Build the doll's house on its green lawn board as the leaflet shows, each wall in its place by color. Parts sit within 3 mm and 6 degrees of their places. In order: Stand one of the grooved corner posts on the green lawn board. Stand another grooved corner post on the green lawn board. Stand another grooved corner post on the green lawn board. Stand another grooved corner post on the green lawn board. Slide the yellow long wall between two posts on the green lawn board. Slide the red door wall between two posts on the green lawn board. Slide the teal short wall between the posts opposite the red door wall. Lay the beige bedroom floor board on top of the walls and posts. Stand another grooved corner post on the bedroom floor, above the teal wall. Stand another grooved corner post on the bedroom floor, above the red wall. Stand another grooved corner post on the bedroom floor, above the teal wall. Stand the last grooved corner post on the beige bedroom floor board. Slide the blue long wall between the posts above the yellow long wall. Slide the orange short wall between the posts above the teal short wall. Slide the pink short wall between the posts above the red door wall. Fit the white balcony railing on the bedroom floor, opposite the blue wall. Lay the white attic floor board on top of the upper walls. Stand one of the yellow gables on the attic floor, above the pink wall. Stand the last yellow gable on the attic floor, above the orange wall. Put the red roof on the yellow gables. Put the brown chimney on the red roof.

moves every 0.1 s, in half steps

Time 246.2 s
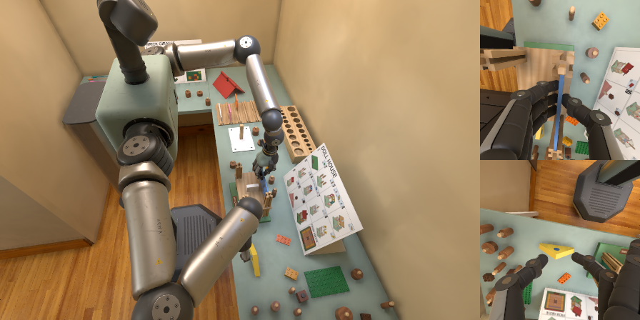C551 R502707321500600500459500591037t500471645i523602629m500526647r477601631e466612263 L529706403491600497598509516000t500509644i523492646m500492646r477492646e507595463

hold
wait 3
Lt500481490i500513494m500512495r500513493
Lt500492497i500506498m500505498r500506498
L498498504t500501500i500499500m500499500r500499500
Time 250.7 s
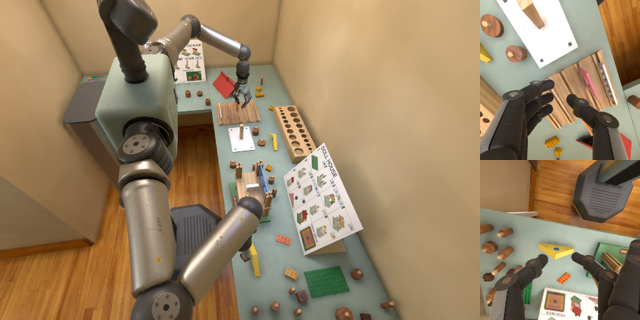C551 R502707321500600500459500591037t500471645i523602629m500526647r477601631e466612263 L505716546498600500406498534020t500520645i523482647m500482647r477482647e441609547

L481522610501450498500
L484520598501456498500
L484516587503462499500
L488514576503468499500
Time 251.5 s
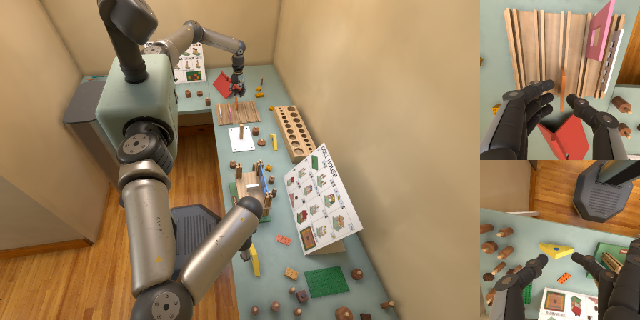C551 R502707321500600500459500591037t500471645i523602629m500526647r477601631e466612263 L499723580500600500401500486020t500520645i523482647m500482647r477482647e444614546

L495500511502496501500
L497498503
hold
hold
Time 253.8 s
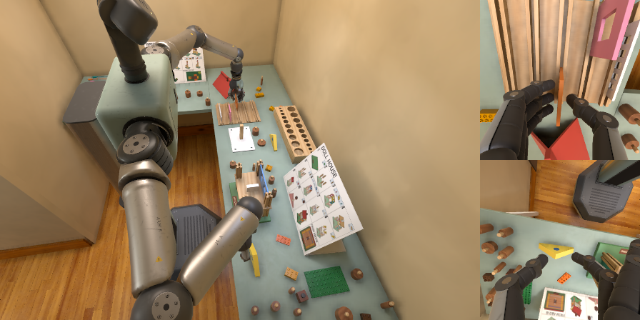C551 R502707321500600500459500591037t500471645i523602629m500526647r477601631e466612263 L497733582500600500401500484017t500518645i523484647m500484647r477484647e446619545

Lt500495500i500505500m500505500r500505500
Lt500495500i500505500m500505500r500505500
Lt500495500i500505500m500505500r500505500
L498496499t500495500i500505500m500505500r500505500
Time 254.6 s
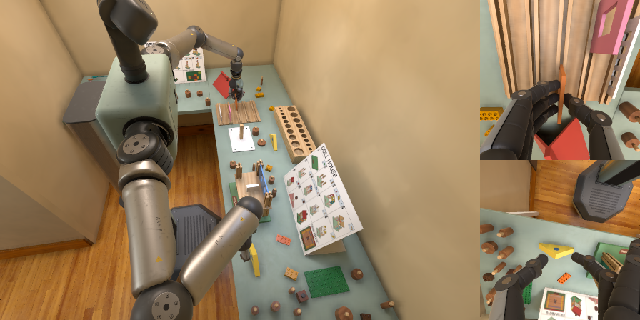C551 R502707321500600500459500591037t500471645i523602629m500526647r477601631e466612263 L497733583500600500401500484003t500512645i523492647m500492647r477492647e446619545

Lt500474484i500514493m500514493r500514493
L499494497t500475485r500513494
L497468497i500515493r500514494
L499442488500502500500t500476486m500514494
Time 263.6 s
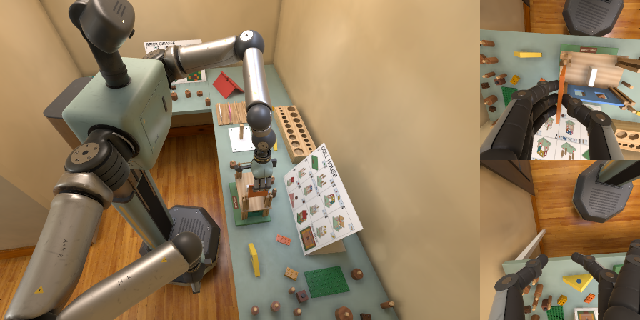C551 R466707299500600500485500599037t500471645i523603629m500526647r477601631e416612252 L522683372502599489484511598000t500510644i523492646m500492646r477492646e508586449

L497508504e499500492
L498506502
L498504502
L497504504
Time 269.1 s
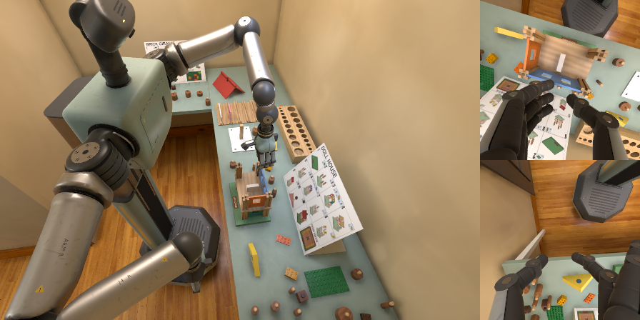C551 R467707299500600500485500599037t500471645i523603629m500526647r477601631e416612252 L526682403501600490462509592020t500520645i523482647m500482647r477482647e506584474

L516534616504470503500e483520582
L516534616504468503500e476520583
L516534616502468502500e473526579
L517534618502468502500e469526578
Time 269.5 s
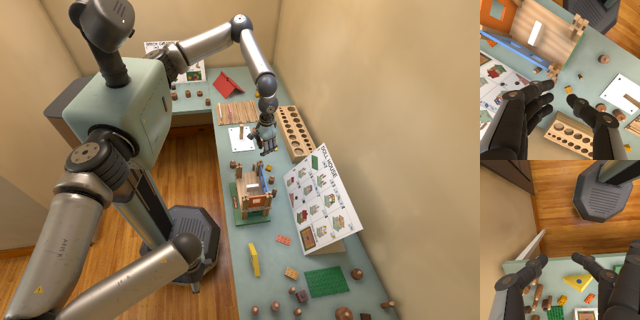C551 R466707299500600500485500599037t500471645i523602629m500526647r477601631e416612252 L530690428501600493441507580020t500520645i523482647m500482647r477482647e501589493

L517534618504466503500e466522573
L515534618504466503500e465524563
L516534616504466503500e464526561
L516534616504466501500e462524557
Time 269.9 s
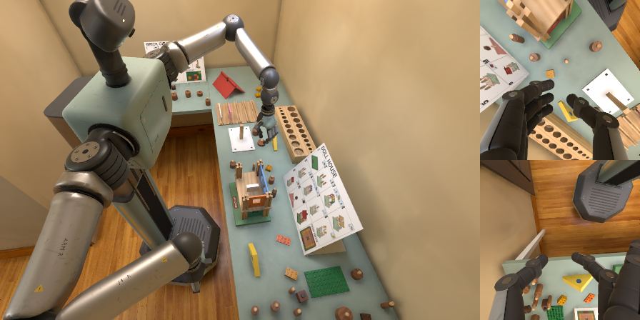C551 R466707299500600500485500599037t500471645i523602629m500526647r477601631e416612252 L534698454500600495422503562020t500520645i523482647m500482647r477482647e493594509

L518534616504466501500e464524549
L518532616502466500500e465522543
L518532616502468500500
L518534616504470501500
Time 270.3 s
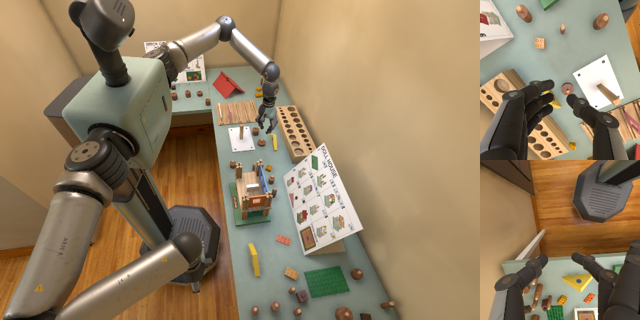C551 R466707299500600500485500599037t500471645i523603629m500526647r477601631e416612252 L538705480500600497409502541020t500520645i523482647m500482647r477482647e484599519

L516536616504470501500
L517532608502472500500e478532523
L514528602502476500500e486528514
L511526593502478498500e491520507
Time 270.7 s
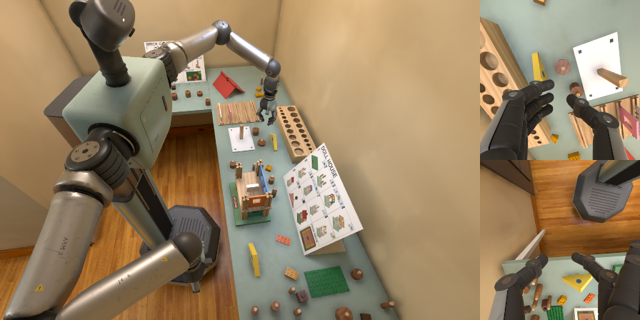C551 R466707299500600500485500599037t500471645i523602629m500526647r477601631e416612252 L541713504500600499402500522020t500520645i523482647m500482647r477482647e479606524

L512522579502482498500e498512502
L510518566502486498500
L507514554502490498500
L505512543502492500500
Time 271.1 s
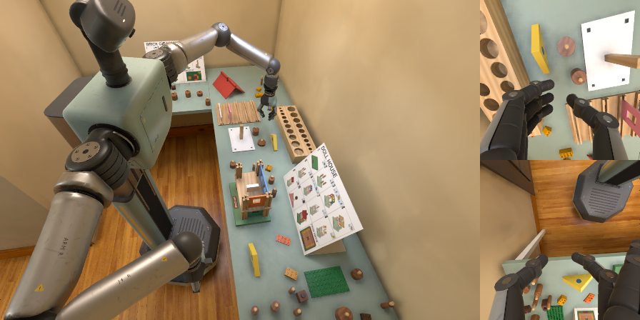C551 R466707299500600500485500599037t500471645i523602629m500526647r477601631e416612252 L543717518500600500401500512020t500520645i523482647m500482647r477482647e478608525

L503508529
L503504519500498498500
L499500508500498498500
hold
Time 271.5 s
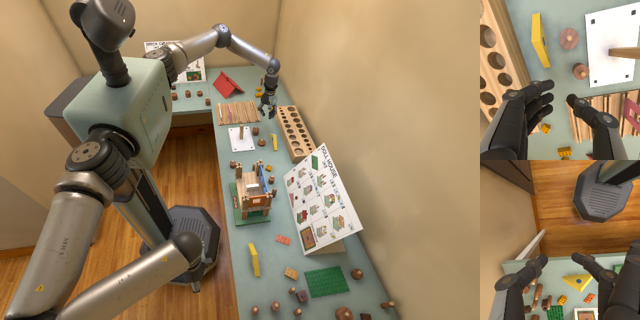C551 R466707299500600500485500599037t500471645i523603629m500526647r477601631e416612252 L544718521500600500401500510020t500520645i523482647m500482647r477482647e479609525

hold
L498498500
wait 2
L498498498
hold
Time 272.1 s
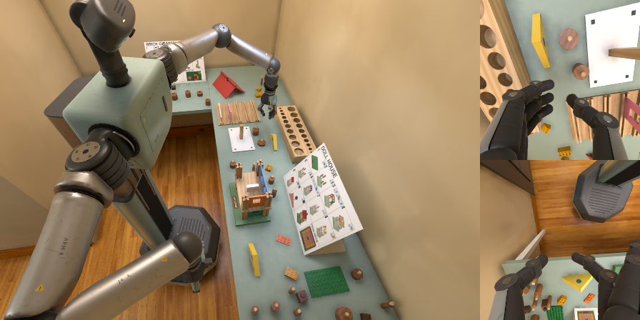C551 R466707299500600500485500599037t500471645i523602629m500526647r477601631e416612252 L544718521501600500401501510020t500520645i523482647m500482647r477482647e479609525

L498498498
hold
hold
hold
B497500507
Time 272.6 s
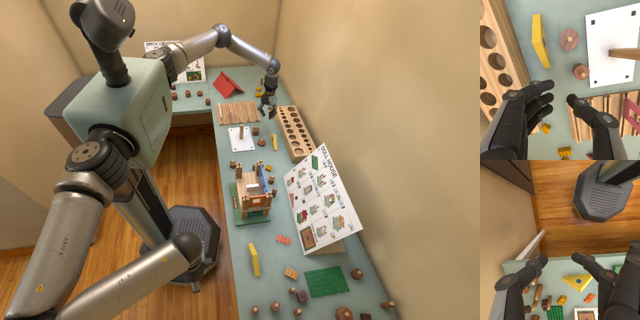C551 R467707299500600500484500599037t500471645i523603629m500526647r477601631e416612252 L544718521501600500400501510020t500520645i523482647m500482647r477482647e479609525

B489499522
B480497540
B473496553
B469496559
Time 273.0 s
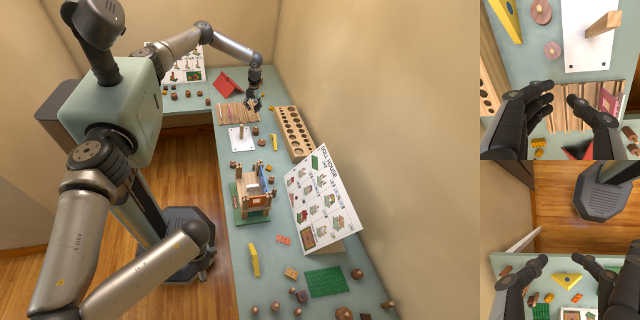C551 R470707308500600500472500596037t500471645i523603629m500526647r477601631e424612254 L517718538500600500400500497020t500520645i523482647m500482647r477482647e457609533

B470496558
B474497551
B482498536
B492499517
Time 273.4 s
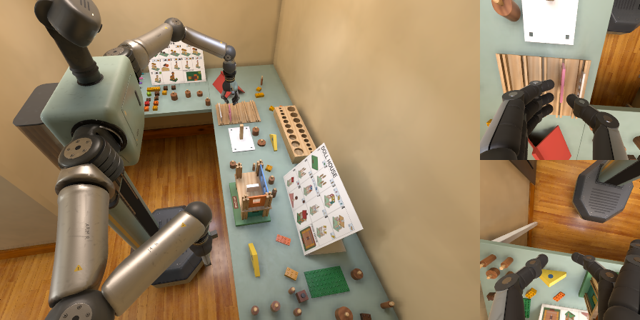C551 R470707318500600500459500591037t500471645i523602629m500526647r477601631e435612259 L487718552501600500401501484020t500520645i523482647m500482647r477482647e426609539

hold
hold
hold
hold
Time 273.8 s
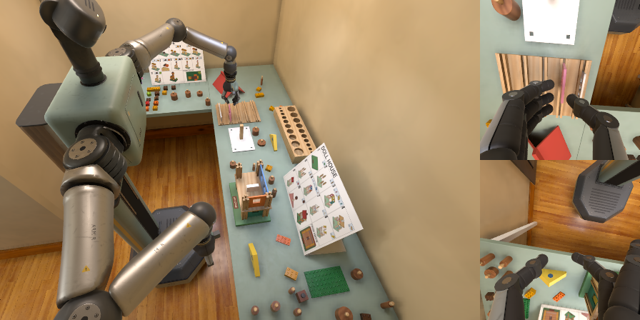C551 R472708318499600500459500591037t500471645i523602629m500526647r477601631e436612259 L489718552500600500401500484020t500520645i523482647m500482647r477482647e425609539

hold
hold
hold
hold
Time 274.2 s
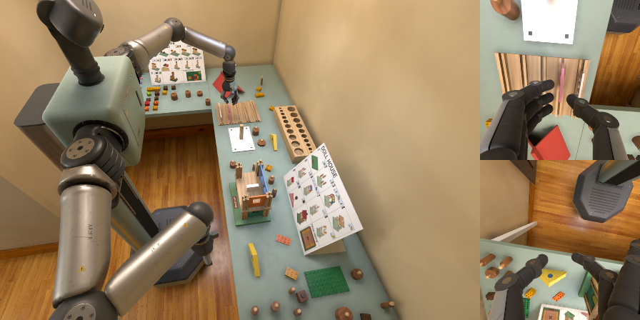C551 R471707318500600500459500591037t500471645i523602629m500526647r477601631e435612259 L488718552501600500401501484020t500520645i523482647m500482647r477482647e424609539

L494522499
L487544501499498502500
L487552501
L494548499
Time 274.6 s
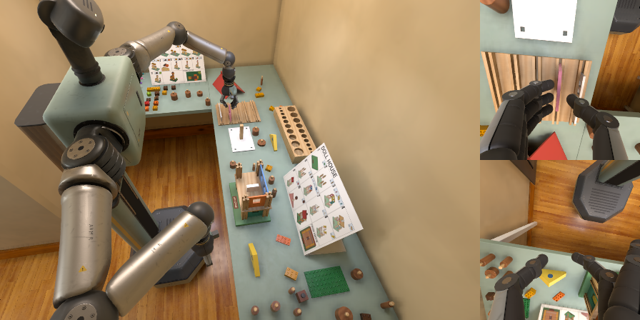C551 R471707318500600500459500591037t500471645i523602629m500526647r477601631e435612259 L486727552499600500401499483020t500520645i523482647m500482647r477482647e426613538

L496542498
L498532499e505526494
L498524499
L498514499
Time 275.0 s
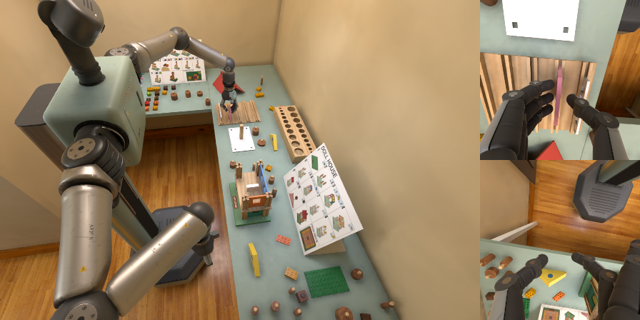C551 R471707318500600500459500591037t500471645i523602629m500526647r477601631e435612259 L486734552499600500402499483020t500520645i523482647m500482647r477482647e427618537

L498506499
L498500499
hold
hold
Lt500497500i500503500m500504500r500504500
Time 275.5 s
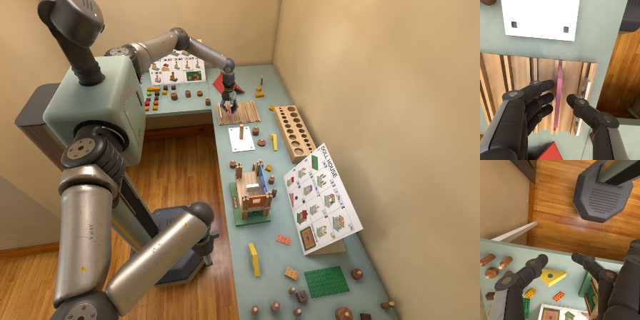C551 R471707318500600500459500591037t500471645i523602629m500526647r477601631e435612259 L486735552500600500401500483020t500520645i523482647m500482647r477482647e428619537

Lt500496500i500505500m500505500r500505500
Lt500496500i500505500m500505500r500505500
Lt500496500i500505500m500505500r500505500
Lt500496500i500505500m500505500r500505500
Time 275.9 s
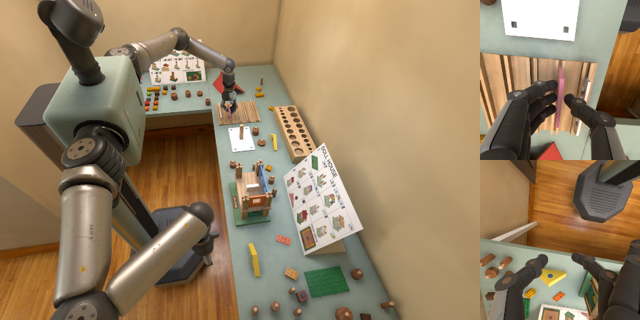C551 R471707318500600500459500591037t500471645i523602629m500526647r477601631e435612259 L486735552500600500401500483009t500515645i523488647m500488647r477488647e428619537

Lt500496500i500505500m500505500r500506500
Lt500496500i500505500m500506500r500506500
Lt500496500i500505500m500505500r500506500
Lt500496499i500502499m500503499r500503499
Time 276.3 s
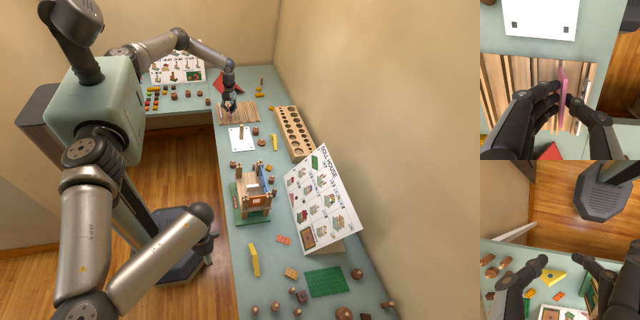C551 R471707318500600500459500591037t500471645i523602629m500526647r477601631e435612259 L486734552500600500401500483003t500513645i523492647m500493648r477493648e428618537

Lt500485493i500506497m500507496r500507496
Lt500476486i500511494m500511493r500512493
Lt500474485i500512494m500513493r500514493
L496482498i500513494m500514494r500515493
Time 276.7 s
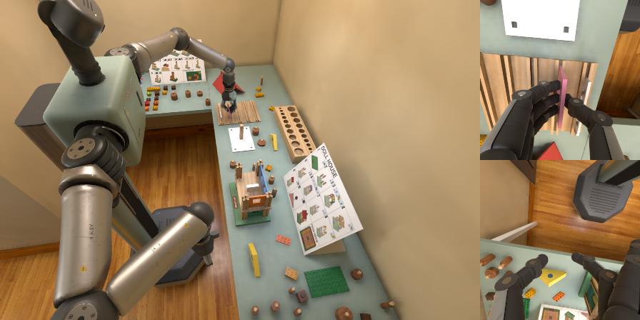C551 R471707318500600500459500591037t500471645i523602629m500526647r477601631e435612259 L486734552500600500401500483000t500511644i523493646m500493646r477493647e428619537

L497452497
L501426483500506500500
L504416458500514500500
L509422432500522500500
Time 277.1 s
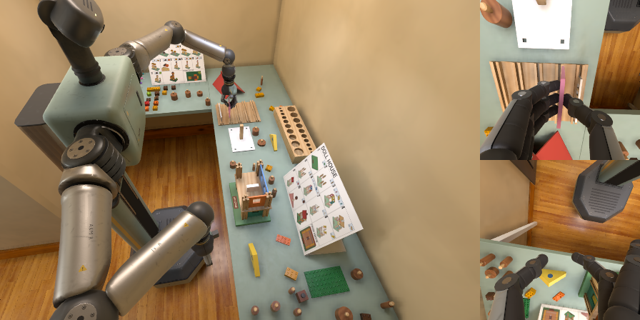C551 R471707318500600500459500591037t500471645i523602629m500526647r477601631e435612259 L487721548500600500401500488000t500511644i523493646m500493647r477493646e423612539

Re504500500 L515440408498526499500e508470497
L518454396497530501500e521474492
L518460392499532502500e530482487
L519460390498536499500e533482484
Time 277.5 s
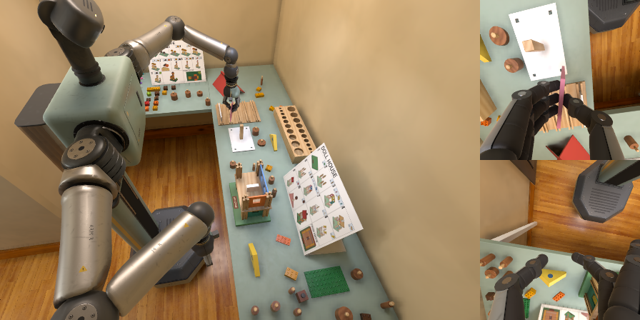C551 R471707318500600500459500591037t500471645i523602629m500526647r477601631e435612259 L492709524500600499401500513000t500511644i523493646m500493647r477493646e426607538

L517460394498536499500e537476482
L518458392498538499500
L516460393498540499500
L518460392498540499500
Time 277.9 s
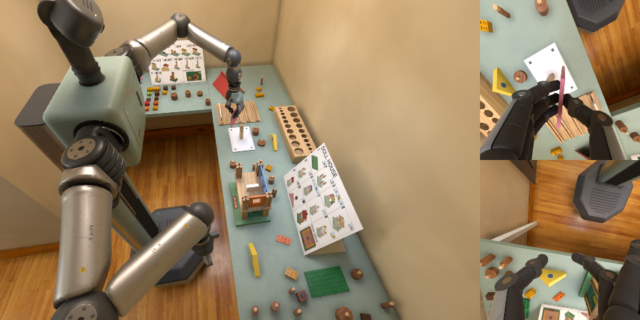C551 R471707318500600500459500591037t500471645i523602629m500526647r477601631e435612259 L496701500501600498409502542000t500511644i523493646m500493647r477493646e434602534

L518460392498540499500
L519460395498540499500e557476456
L517462396498540499500e557472451
L517462394496540498500e557458442
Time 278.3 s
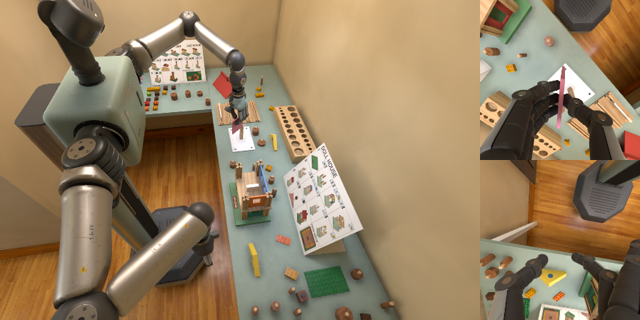C551 R471707318500600500459500591037t500471645i523602629m500526647r477601631e435612259 L501693476501600496426503567000t500511644i523493646m500493647r477493646e446597525

L518460392496540498500e556454435
L517460394499540497500e553462432
L517460396499538497500e548472432
L518460396496536498500e546474428
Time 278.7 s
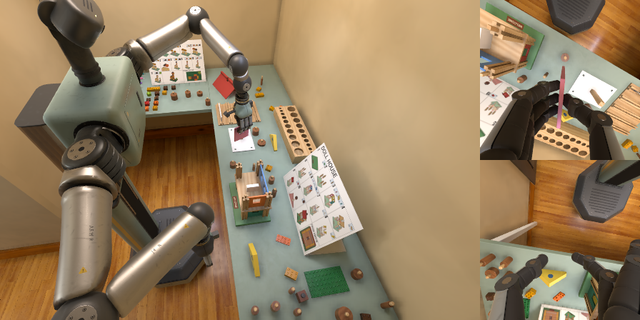C551 R471707317500600500459500591037t500471645i523602629m500526647r477601631e435612259 L506684453501600495449505586000t500511644i523493646m500493647r477493646e457588510

L519460395496536498500
L518462398499534497500
L515464404499528497500
L514468412499524497500
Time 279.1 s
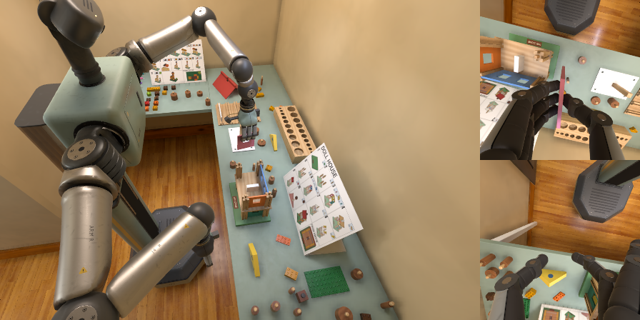C551 R471708317500600500459500591037t500471645i523602629m500526647r477601631e435612259 L510676430501600493471507595000t500511644i523493646m500493647r477493646e465584494

L512474424499520497500
L509484436498516499500t500477487m500515493e516486439
L508494449498512499500e514494449
L505502465499508497500
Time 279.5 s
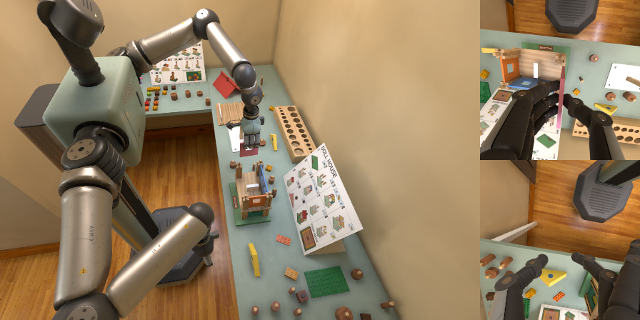C551 R471707317500600500459500591037t500471645i523603629m500526647r477601631e435612259 L513673417501600493481507598000t500511644i523493646m500493647r477493646e469581481

L502510481
L499510493498502499500
hold
L497500503500500500500
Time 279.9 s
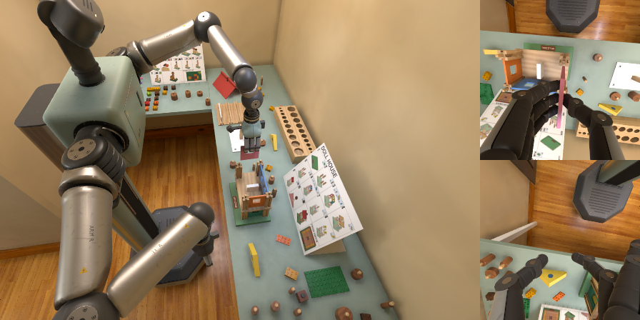C551 R471707317500600500459500591037t500471645i523602629m500526647r477601631e435612259 L513675415502600492483508598000t500511644i523493646m500493647r477493646e470582478

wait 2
R497498501
hold
L497498503
L496498505
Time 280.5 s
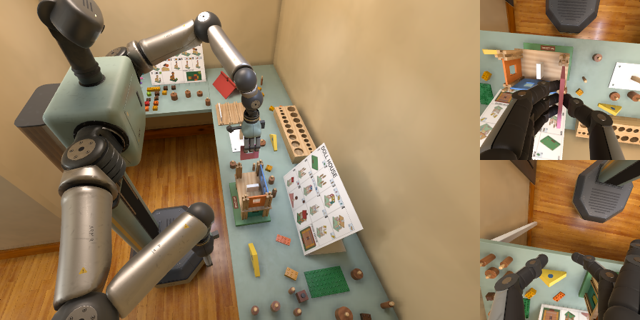C551 R471707317500600500459500591037t500471645i523602629m500526647r477601631e435612259 L513675415501600493483508598000t500511644i523493646m500493647r477493646e470582478

hold
hold
hold
L502514501502502501500
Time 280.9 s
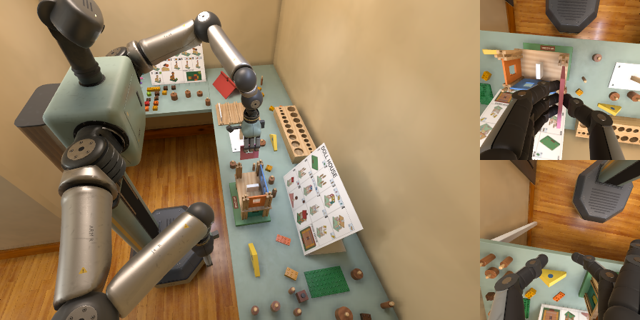C551 R471707317500600500459500591037t500471645i523602629m500526647r477601631e435612259 L513675415501600493483507598000t500511644i523493646m500493647r477493646e470582479

L507530499
L505532498
L499524502502500501500
L497516503
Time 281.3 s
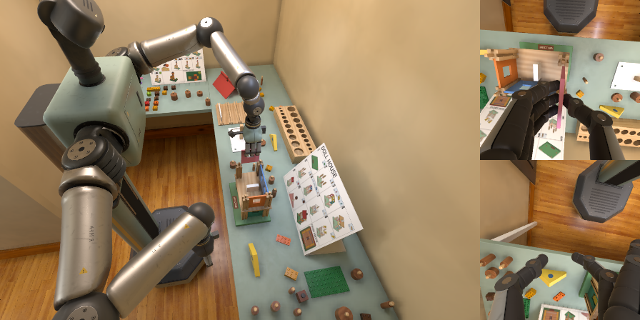C551 R471707317500600500459500591037t500471645i523602629m500526647r477601631e435612259 L514682415500600494484506598000t500511644i523493646m500493647r477493646e472586476

L497508503
hold
hold
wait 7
L497502501
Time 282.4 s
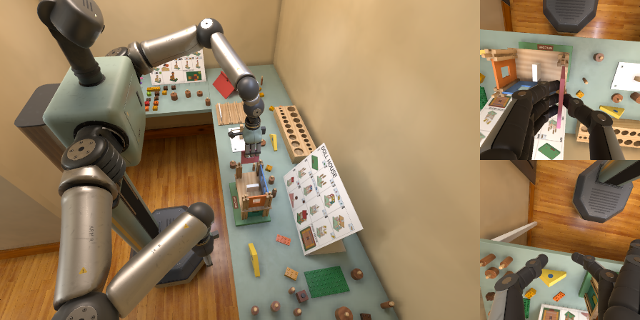C551 R471707317500600500459500591037t500471645i523602629m500526647r477601631e435612259 L514683415500600494484506598000t500511644i523493646m500493647r477493646e472587476

L498504499498500499500
L496508498
L497508501
L497508503
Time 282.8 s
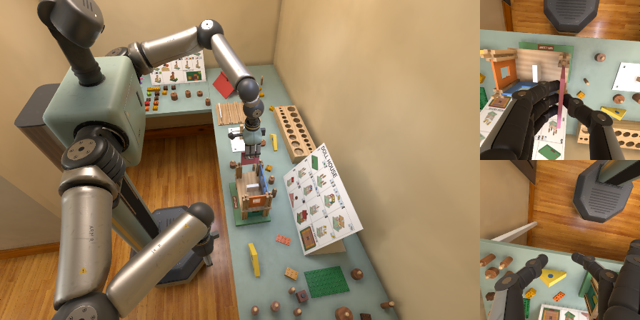C551 R471707317500600500459500591037t500471645i523602629m500526647r477601631e435612259 L514685414501600494484506598000t500511644i523493646m500493647r477493646e473588476

L497508501
L497508501t500477488m500516492
L497508503
L497504503
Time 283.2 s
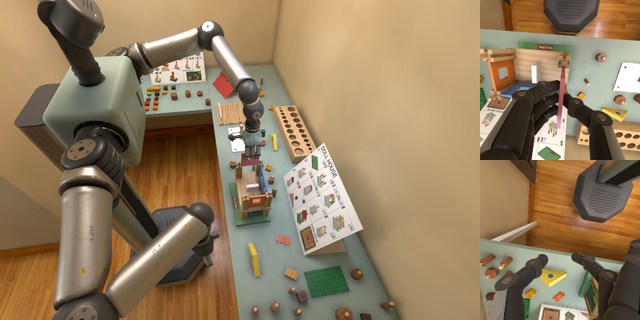C551 R471707317500600500459500591037t500471645i523602629m500526647r477601631e435612259 L514687414501600494484506598000t500511644i523493646m500493647r477493646e473589476

hold
hold
L497516501
L497534501
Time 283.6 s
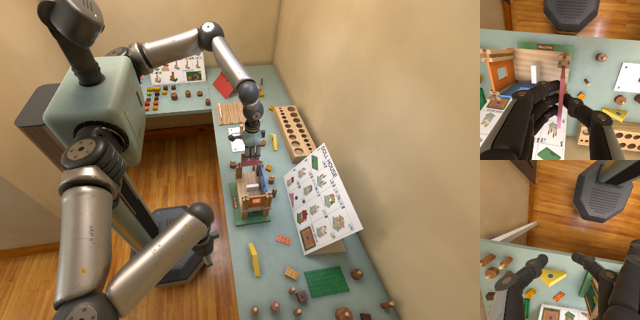C551 R471707317500600500459500591037t500471645i523602629m500526647r477601631e435612259 L514688414501600494484506598000t500511644i523493646m500493647r477493646e473590476

L497548503e507522490
L498554504e508526488
L499550502e507532494
L497544501
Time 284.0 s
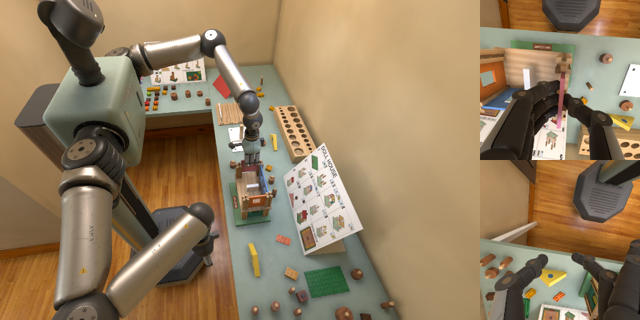C551 R471707317500600500459500591037t500471645i523602629m500526647r477601631e435612259 L515700414500600494484506598000t500511644i523493646m500493647r477493646e475596474

L497534503
L497524503
L497512501499500497500
hold
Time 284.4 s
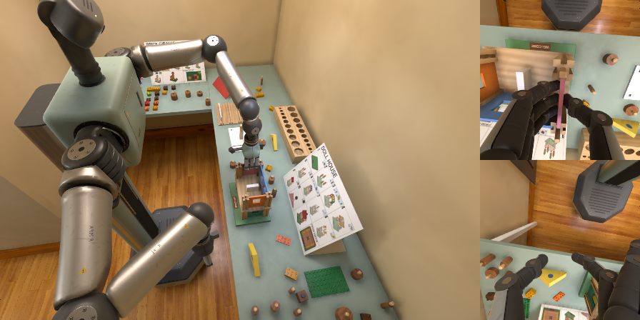C551 R471707317500600500459500591037t500471645i523602629m500526647r477601631e435612259 L514706415501600494484506598000t500511644i523493646m500493647r477493646e475600474

hold
hold
L499500502
L499506502499500502500
L497508501
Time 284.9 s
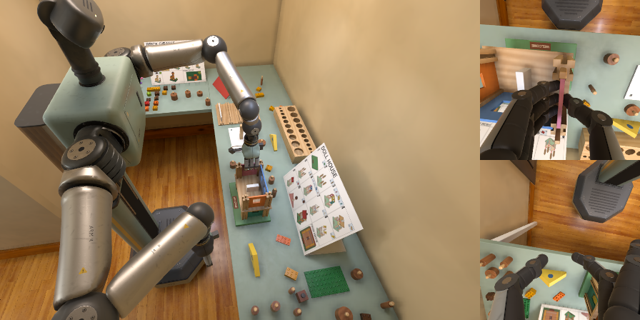C551 R471707317500600500459500591037t500471645i523602629m500526647r477601631e435612259 L515706415501600493484507598000t500511644i523493646m500493647r477493646e476601474

L497506501
L497506503
L497506503
L497498501
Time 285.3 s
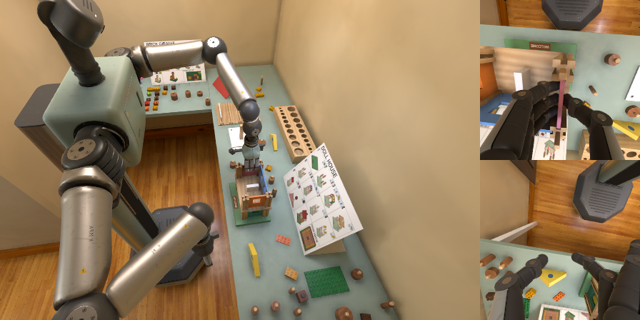C551 R471707317500600500459500591037t500471645i523602629m500526647r477601631e435612259 L515707415501600493484507598000t500511644i523493646m500494646r477493646e476602474

hold
L497498501
hold
hold
hold
